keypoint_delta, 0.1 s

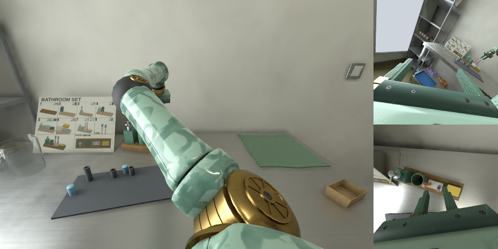R -145 237 709, -13 93 33, 94 1 34, 33. L -362 251 -388, -54 12 83, 79 -26 55, 110. Base. Head -75 23. Camera 445, 0 38 92, 100 0 0

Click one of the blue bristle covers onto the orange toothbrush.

R493482482495496504498502493 L500500500 B500500500
